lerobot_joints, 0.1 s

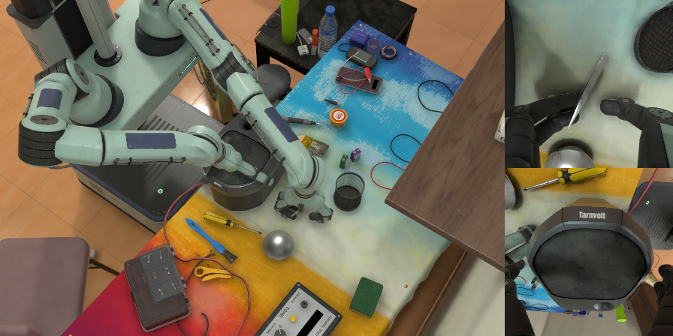R joints 32 39 51 111 -50 54 -156, 544 -89 827, 0 42 -91, -100 1 0, 152, tips 0 -118 157, 15 119 160, -15 119 160. L joints -25 95 -47 11 -120 -101 69, 759 -70 683, 0 0 -100, 95 30 0, 32, tips 0 29 159, 15 -26 160, -15 -26 160. Torso joints 370. Camera 1104 -688 2341, -30 35 -89, 82 58 -4
{"right_j1.pos": 31.7, "right_j2.pos": 39.4, "right_j3.pos": 51.3, "right_j4.pos": 110.8, "right_j5.pos": -50.0, "right_j6.pos": 54.3, "right_j7.pos": -156.0, "right_grip.pos": 100, "right_thumb_x.pos": 0.0, "right_thumb_y.pos": -118.4, "right_thumb_z.pos": 156.7, "right_index_x.pos": 15.2, "right_index_y.pos": 118.7, "right_index_z.pos": 159.9, "right_middle_x.pos": -15.2, "right_middle_y.pos": 118.6, "right_middle_z.pos": 160.1, "left_j1.pos": -24.9, "left_j2.pos": 95.4, "left_j3.pos": -47.1, "left_j4.pos": 10.6, "left_j5.pos": -119.7, "left_j6.pos": -101.1, "left_j7.pos": 69.1, "left_grip.pos": 21, "left_thumb_x.pos": 0.0, "left_thumb_y.pos": 28.9, "left_thumb_z.pos": 158.7, "left_index_x.pos": 15.2, "left_index_y.pos": -25.6, "left_index_z.pos": 160.1, "left_middle_x.pos": -15.2, "left_middle_y.pos": -26.5, "left_middle_z.pos": 160.4, "t1.pos": 370.0}

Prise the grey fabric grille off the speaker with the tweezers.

{"right_j1.pos": 31.7, "right_j2.pos": 39.4, "right_j3.pos": 51.3, "right_j4.pos": 110.8, "right_j5.pos": -50.0, "right_j6.pos": 54.3, "right_j7.pos": -156.0, "right_grip.pos": 100, "right_thumb_x.pos": 0.0, "right_thumb_y.pos": -118.6, "right_thumb_z.pos": 156.5, "right_index_x.pos": 15.2, "right_index_y.pos": 118.8, "right_index_z.pos": 160.3, "right_middle_x.pos": -15.2, "right_middle_y.pos": 119.1, "right_middle_z.pos": 159.7, "left_j1.pos": -24.9, "left_j2.pos": 95.4, "left_j3.pos": -47.1, "left_j4.pos": 10.6, "left_j5.pos": -119.8, "left_j6.pos": -101.1, "left_j7.pos": 69.1, "left_grip.pos": 21, "left_thumb_x.pos": 0.0, "left_thumb_y.pos": 29.8, "left_thumb_z.pos": 159.1, "left_index_x.pos": 15.2, "left_index_y.pos": -26.6, "left_index_z.pos": 160.1, "left_middle_x.pos": -15.2, "left_middle_y.pos": -25.8, "left_middle_z.pos": 160.2, "t1.pos": 369.9}
